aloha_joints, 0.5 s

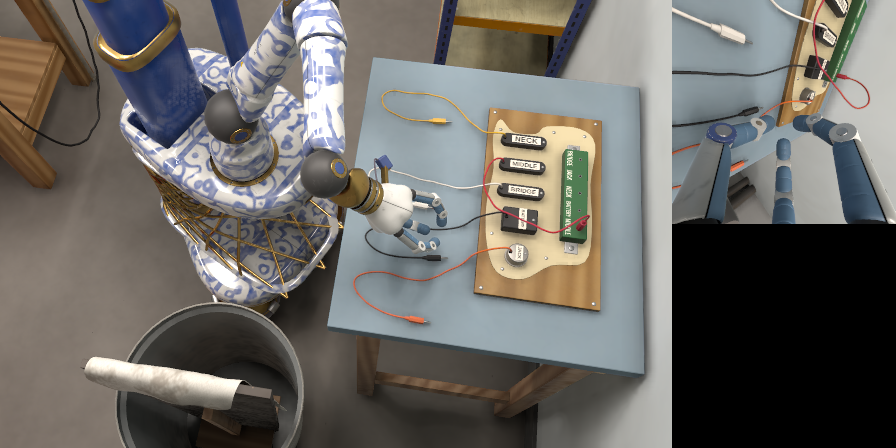R joints 118 -35 74 110 81 79 -71, 551 -5 95, 63 36 -69, 72 5 69, 25, tips 0 -21 146, 18 10 146, -18 10 147. Torso joints 300. Base. Camera 707 -436 1163, -26 29 -92, 80 60 -3
[2.051, -0.619, 1.287, 1.925, 1.419, 1.377, -1.247, 0.18, 0.000, -0.021, 0.146, 0.018, 0.010, 0.146, -0.018, 0.010, 0.147, 0.300, 0.000, 0.000, 0.000]

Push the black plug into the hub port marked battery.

[2.205, -0.586, 1.446, 2.056, 1.505, 1.398, -0.851, 0.18, 0.000, -0.021, 0.146, 0.018, 0.010, 0.146, -0.018, 0.010, 0.147, 0.300, 0.000, 0.000, 0.000]
